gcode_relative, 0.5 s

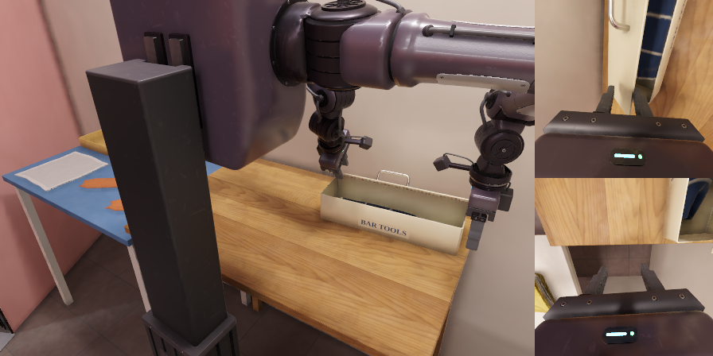R 332 -412 163, 0 0 -100, 99 12 0, 60. L 444 -44 168, 55 7 -83, -82 -10 -56, 34. Base. Camera -411 -483 659, 68 56 -48, 62 -79 -5

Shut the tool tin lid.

T2 G91 G1 X-17.2 Y-2.3 Z-39.2 A0.1 B-1.8 C0.0 S34.0
